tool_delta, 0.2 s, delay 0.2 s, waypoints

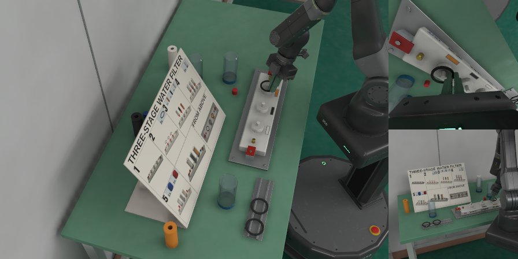R 285 1169 1096, -24 95 -19, 51 -4 -86, 4. Base. Camera 1248, -1 79 61, 100 1 0

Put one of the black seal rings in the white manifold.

R502500506500501501496
